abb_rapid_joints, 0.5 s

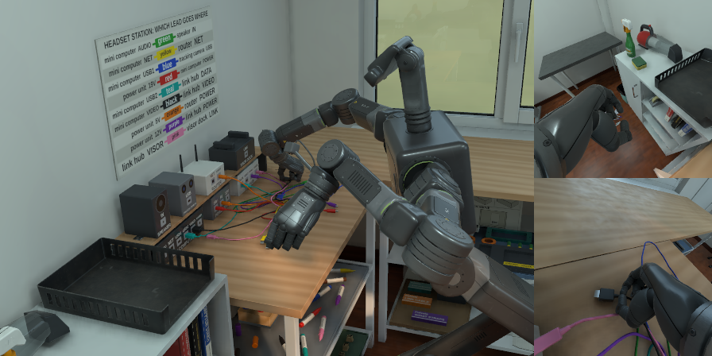R joints 102 70 -119 74 -104 94 -8, 398 -633 6, 16 -24 -96, -94 -35 -7, 0, tips 18 38 107, 20 50 108, 7 44 67, -10 41 60, -22 40 54. L joints 138 81 -101 140 -108 100 -61, 400 334 268, 35 -22 -91, -53 -85 0, 7, tips 17 -31 107, 18 -62 108, 6 -43 74, -10 -40 66, -22 -39 60. Torso joints 190. Base. Camera 331 1512 907, 6 -92 -38, -100 -5 -6
T_ROB_R: MoveAbsJ [101.6,69.9,-118.6,73.9,-104.1,94.3,-8.5], vmax, fine, tool0;
T_ROB_R: g_MoveTo 0.0;
T_ROB_R: Set_thumb [18.0,38.4,106.6];
T_ROB_R: Set_index [19.8,50.2,108.3];
T_ROB_R: Set_middle [6.7,43.9,66.9];
T_ROB_R: Set_ring [-9.9,41.3,59.8];
T_ROB_R: Set_little [-21.6,40.1,54.2];
T_ROB_L: MoveAbsJ [138.2,81.2,-100.8,140.2,-108.2,100.3,-61.4], vmax, fine, tool0;
T_ROB_L: g_MoveTo 6.5;
T_ROB_L: Set_thumb [17.3,-31.4,106.7];
T_ROB_L: Set_index [17.8,-62.5,107.6];
T_ROB_L: Set_middle [6.0,-43.4,73.7];
T_ROB_L: Set_ring [-9.8,-40.2,66.1];
T_ROB_L: Set_little [-21.7,-38.7,59.6];
Set_torso [189.8];
Set_base [0.0,0.0,0.0];

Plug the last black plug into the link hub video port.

T_ROB_R: MoveAbsJ [99.6,67.8,-119.6,70.7,-104.5,94.8,-10.7], vmax, fine, tool0;
T_ROB_R: Set_thumb [19.8,53.4,97.0];
T_ROB_R: Set_index [22.8,36.7,97.3];
T_ROB_R: Set_middle [6.7,44.1,66.8];
T_ROB_R: Set_ring [-9.9,41.2,60.3];
T_ROB_R: Set_little [-21.1,40.2,54.0];
T_ROB_L: MoveAbsJ [138.2,81.1,-100.8,140.2,-108.1,100.3,-61.3], vmax, fine, tool0;
T_ROB_L: Set_thumb [17.1,-31.5,106.6];
T_ROB_L: Set_index [17.4,-62.7,107.5];
T_ROB_L: Set_middle [5.8,-43.7,74.1];
T_ROB_L: Set_ring [-10.0,-40.2,66.5];
T_ROB_L: Set_little [-21.5,-38.6,59.6];
Set_base [0.1,0.0,0.0];
